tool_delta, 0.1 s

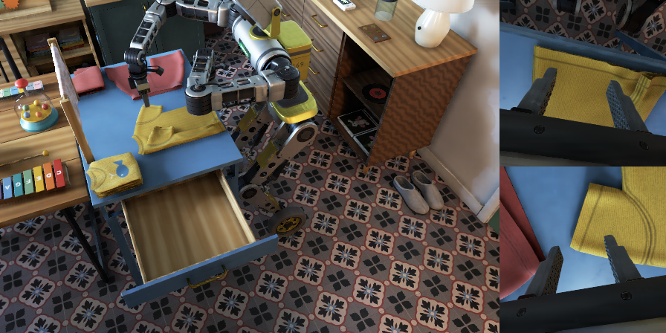R -428 1126 1328, 0 100 0, 40 0 -92, 52. L -159 1111 1305, 0 100 -1, 40 -1 -92, 62. Base. Camera 1949, 0 76 65, 100 0 0

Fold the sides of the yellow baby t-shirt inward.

R500500500 L500476503501500500495 B500500500
